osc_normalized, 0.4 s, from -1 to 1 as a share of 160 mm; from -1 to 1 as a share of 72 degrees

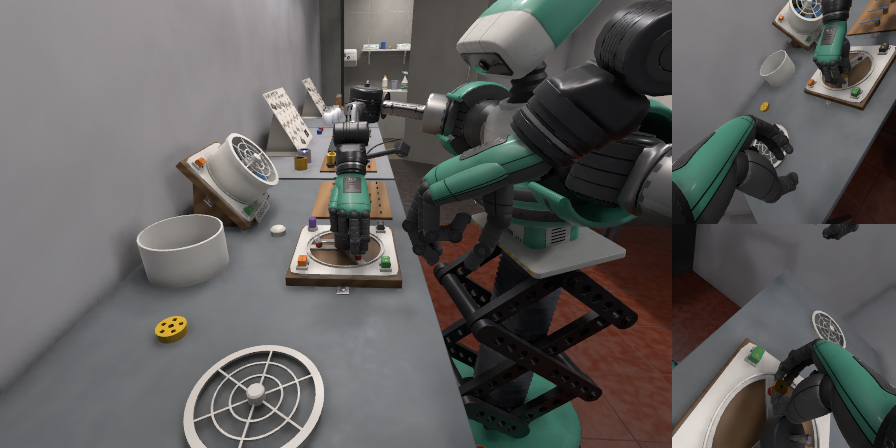R 420 78 909, 0 1 -100, 15 99 1, 15, tips 16 33 124, 23 62 125, 6 63 125, -10 40 65, -21 39 59. L 366 357 1048, 0 -1 -100, -82 58 0, 24, tips 15 -27 124, 24 -67 125, 6 -66 125, -10 -41 66, -21 -39 60. Camera 523 656 1237, -9 -90 -43, -99 11 -1

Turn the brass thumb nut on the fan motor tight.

[-0.005, -0.001, -0.010, -0.005, 0.002, -0.490, 1.00, 0.008, 0.073, -0.043, -0.008, -0.039, -0.010, -0.001, -0.045, -0.016, 0.000, -0.002, -0.015, -0.003, -0.001, -0.008, 0.000, 0.001, 0.000, 0.000, 0.000, 0.000, 0.49, 0.000, 0.000, 0.000, 0.000, 0.000, 0.000, 0.000, 0.000, 0.000, 0.000, 0.000, 0.000, 0.000, 0.000, 0.000]
